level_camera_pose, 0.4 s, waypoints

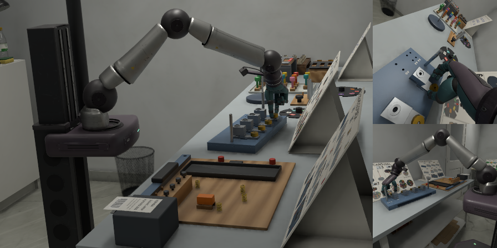R 287 512 2051, -1 100 -3, 31 3 95, 36, tips 15 21 124, 24 71 125, 6 72 125, -10 41 65, -21 39 59. Base. Camera 568, -2 25 97, 100 6 0
R572628763499600497531503595036t500500500i500500500m500500500r500500500l500500500 B500500500

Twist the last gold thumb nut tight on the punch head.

R576628770499600497531504595033t500503500i500501500r500499501
